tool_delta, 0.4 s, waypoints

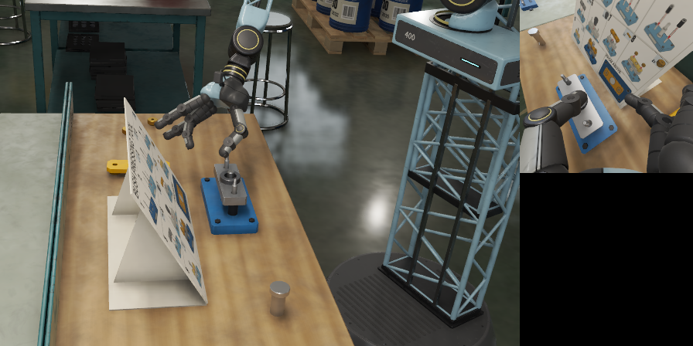R -54 778 1511, -26 67 -70, -92 5 39, 66, tips 0 -46 176, 30 124 157, 0 43 178, -30 124 158. Camera 928, 4 49 87, 100 -9 0

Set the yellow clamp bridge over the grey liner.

R489605491465488537501t500500500i500501500m500501500r500501499
